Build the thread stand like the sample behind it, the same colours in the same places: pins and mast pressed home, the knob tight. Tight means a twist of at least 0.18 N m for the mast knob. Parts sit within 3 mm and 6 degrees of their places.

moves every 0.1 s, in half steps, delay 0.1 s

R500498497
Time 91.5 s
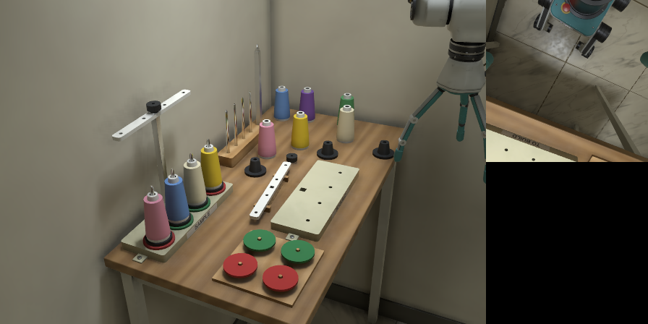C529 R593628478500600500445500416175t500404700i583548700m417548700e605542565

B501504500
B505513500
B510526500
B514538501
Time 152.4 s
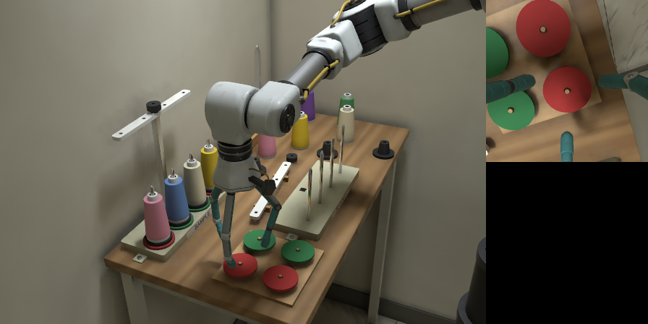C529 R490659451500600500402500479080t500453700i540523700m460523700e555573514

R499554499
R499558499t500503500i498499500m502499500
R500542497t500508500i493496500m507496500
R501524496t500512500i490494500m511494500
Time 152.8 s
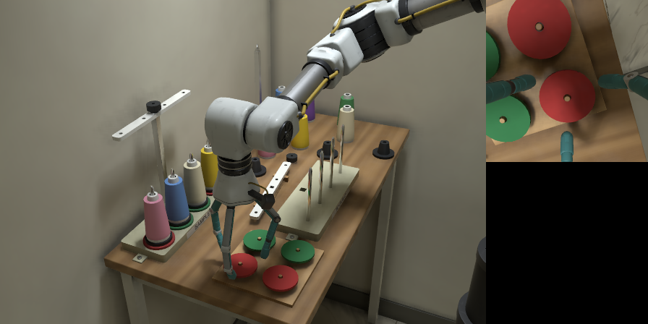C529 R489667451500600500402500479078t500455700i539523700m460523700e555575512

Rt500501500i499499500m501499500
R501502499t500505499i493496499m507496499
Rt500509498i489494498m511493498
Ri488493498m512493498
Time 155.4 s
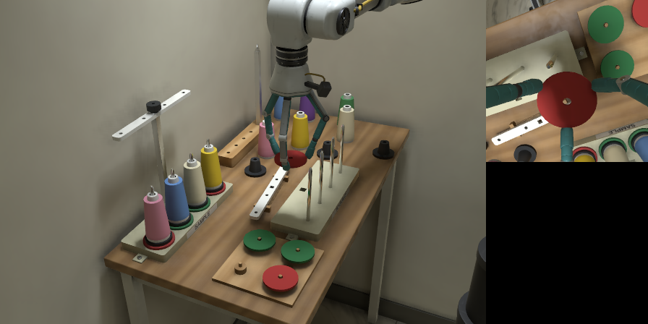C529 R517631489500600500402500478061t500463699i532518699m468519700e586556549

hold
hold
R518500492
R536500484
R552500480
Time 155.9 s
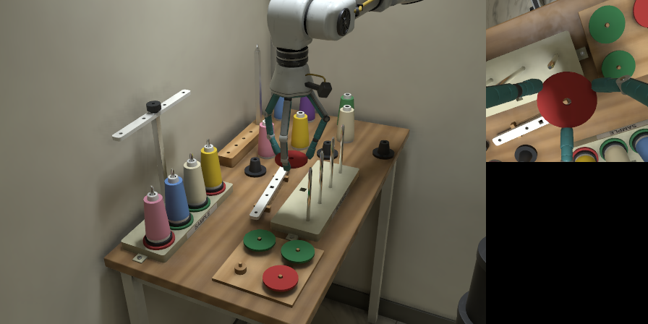C529 R518632489500600500402500479061t500463699i532518699m468519700e587556549

R556500478
R543506483
R526514489
R512522492
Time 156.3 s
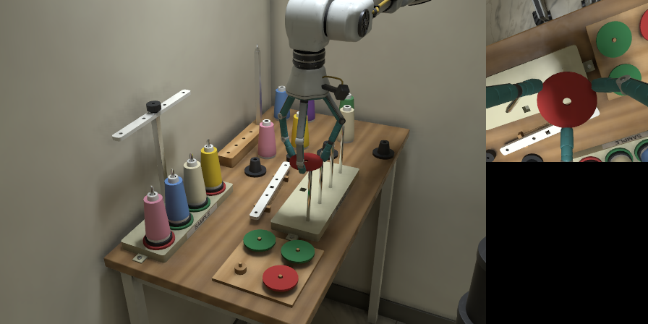C529 R525632487500600500402500479061t500463699i532518699m468519700e591557550

R504530496
R501538499e507514498
R500550500e508518497
R499574501
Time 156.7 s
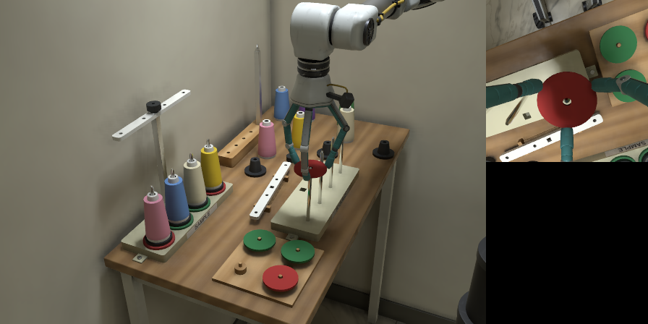C529 R527637486500600500402500479061t500463699i532518699m468519700e592560550

R496600502500498500500i489494498m511495498
R499622501
R499626499
R501610499
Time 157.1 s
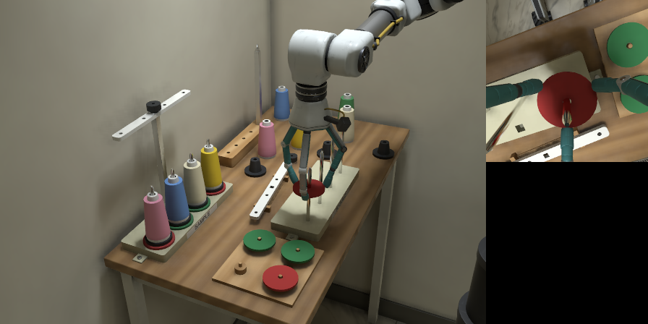C529 R526651487501600500402501478061t500463699i532519699m468519700e592566548

R501586499t500506499i492496498m508496498
R501552499t500502500i497499500m503499500
R500528497t500499500i501500500m499500500
Rt500498500i501500500m499501500
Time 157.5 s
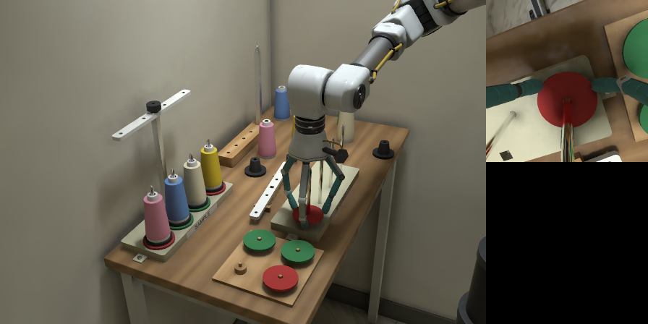C529 R526667487501600500402501478063t500463699i533519700m467520700e593574545

Rt500498500i501501500m498501500
Rt500498500i502501500m498501500
Rt500495500i505503500m495503500
Rt500495500
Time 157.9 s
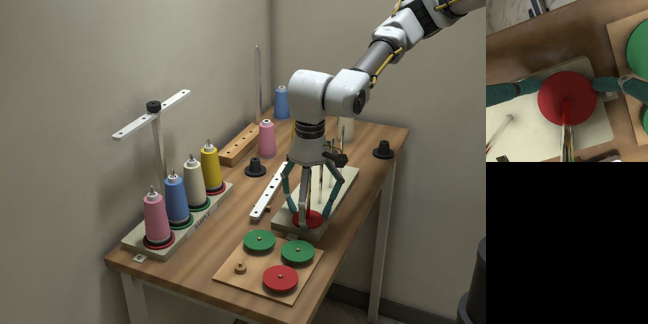C529 R526668487500600500403500478066t500461699i534520700m466520700e593574545

Rt500496500
R503494497e500492506
R503472497m499500500e499482510
R500444497e499470516
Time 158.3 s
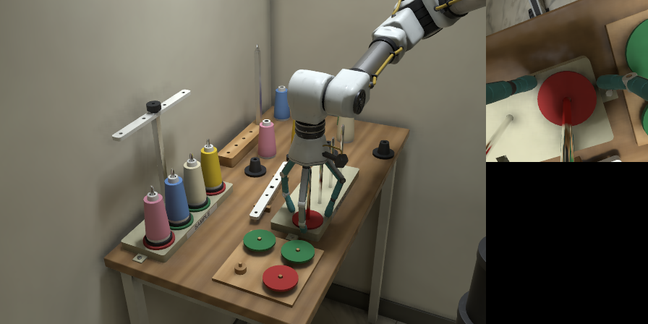C529 R526668487500600500403500478076t500455699i539522700m461523700e593574545

R499408499e501456520
R500380497e498444523
R500364497e497434524
R500358494e492430523
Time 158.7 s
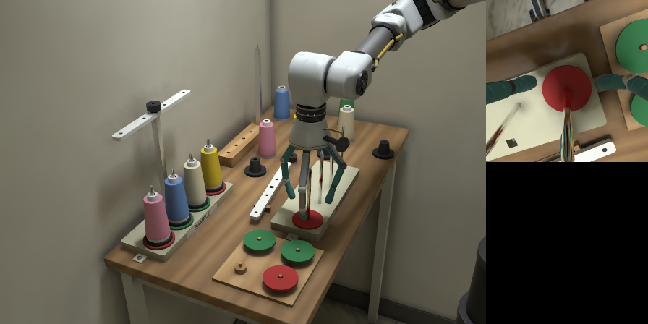C529 R526654487500600500402500478077t500455699i539522700m461523700e593566548

R495374482
R486400462501496499500t500498501i502501500m498501500
R472462439501494499500
R456520421500492500500
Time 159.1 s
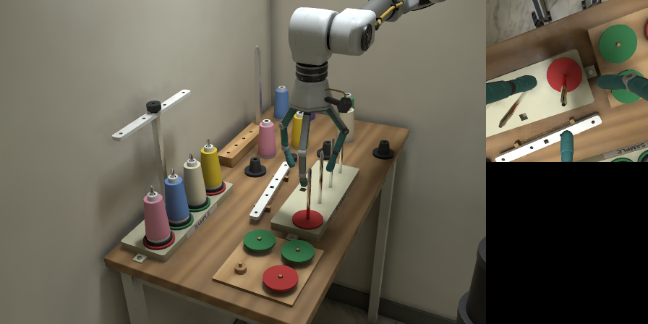C529 R525635484500600500403500477079t500454700i540523700m460523700e587558548

R439568419500492500500
R425588428500492500500
R412594448500494500500
R404592465500494500500
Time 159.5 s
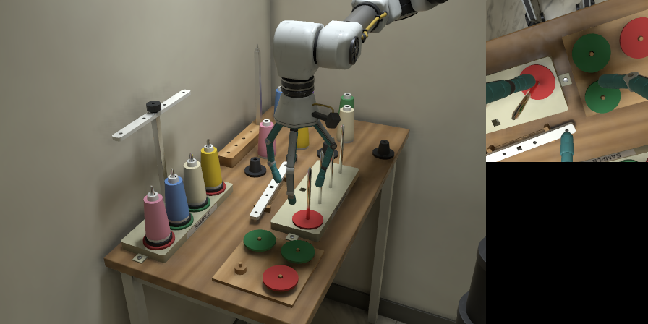C529 R515644472501600500404501473081t500453700i540523700m459524700e575566538

R410578482e451528447
R427560490500496503500
R455536496500496503500
hold
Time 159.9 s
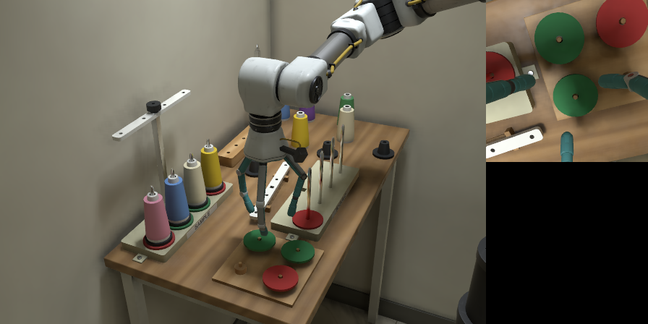C529 R503656469501600500404501471081t500453700i540523700m459524700e568570531

hold
R499500499
hold
hold
R499520499
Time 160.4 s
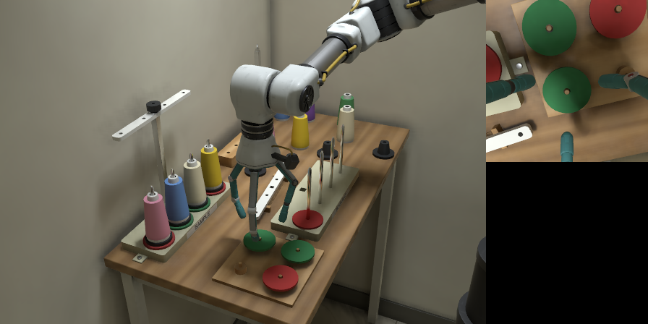C529 R500658469500600500405500470081t500453700i540523700m459524700e567570530

R497540500
R499556499
R500558497t500503500i498499500m502499500
R500542497t500508500i493496500m507496500
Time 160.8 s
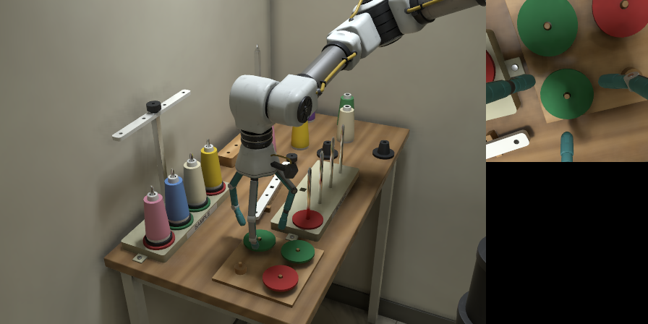C529 R499664470500600500405500470081t500453700i540523700m459524700e567573529

R501524499t500512500i490494500m510494500
R501510499t500505500i496498500m505497500
Rt500506499i493496499m507496499
Rt500509498i489494498m511493498
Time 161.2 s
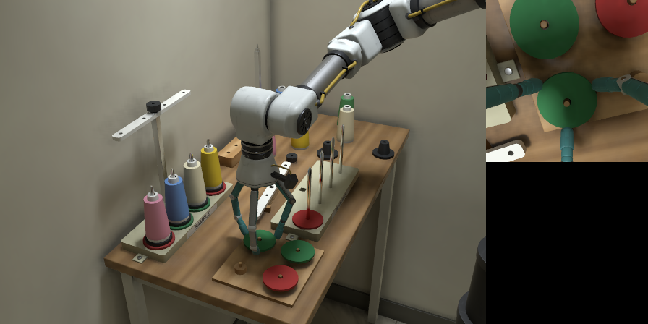C529 R499669470500600500405500470063t500463700i533519700m466519700e568576527

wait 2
R500492497
R500482497
R500462497
R500442500500496500500
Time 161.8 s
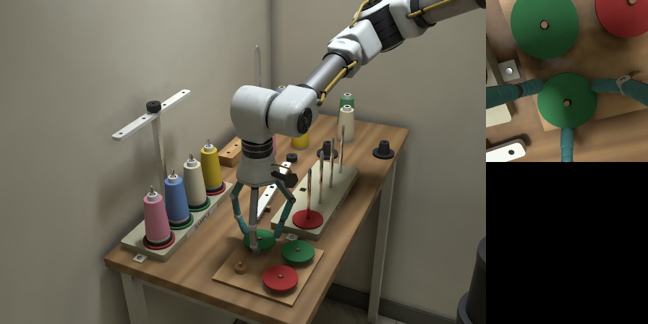C529 R499667470500600500405500469061t500464699i532519699m467519699e568575528

R500414500500490500500e492452523
R503392506500482500500
R505382527500476500500
R512386552501472499500
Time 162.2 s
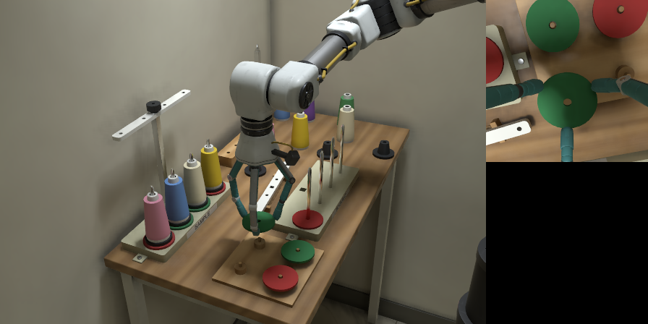C529 R499652471500600500407500462061t500464699i532519699m467519699e567567532

R519406583501470499500
R529430604501470499500
R548446610500472500500
R570456603500472500500e595454571
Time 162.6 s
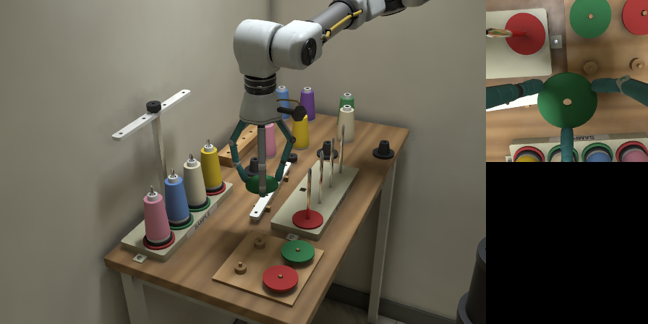C529 R502640483500600500414500450061t500464699i532519699m467519699e572559539

R592460586500472500500e606460568
R604462567501474499500
R599470546500478497500
R579474532501482499500
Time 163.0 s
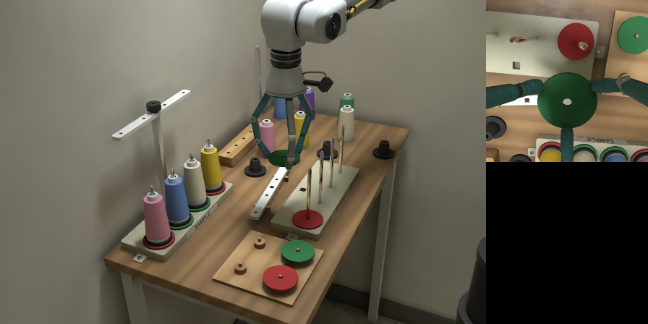C529 R516634497499600500422499437061t500464699i532519699m467519699e588553550

R552484518
hold
hold
Ri490493498m511494498
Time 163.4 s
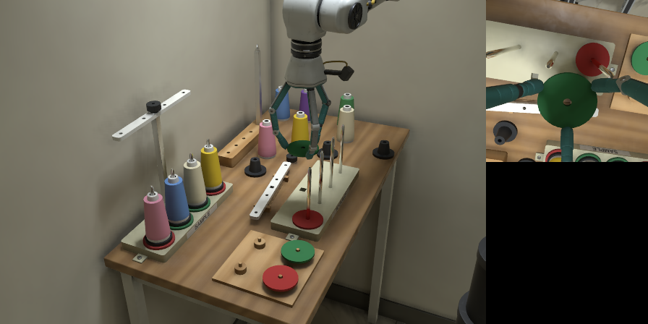C529 R525632501500600500426500433061t500464699i532519699m467519699e598551555

hold
hold
R518498501
R538498506499500499500
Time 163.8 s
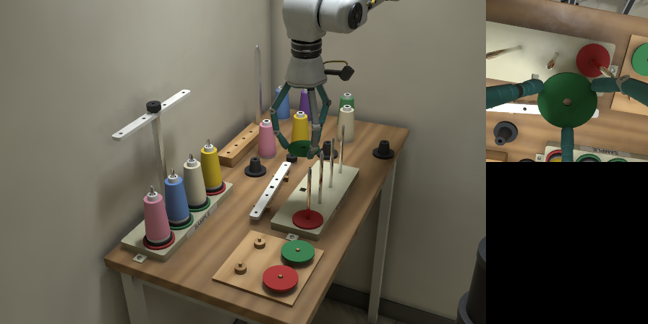C529 R525632501500600500426500433061t500464699i532518699m467519699e598551555

R554500509
R560500512
R547506508
R530512503
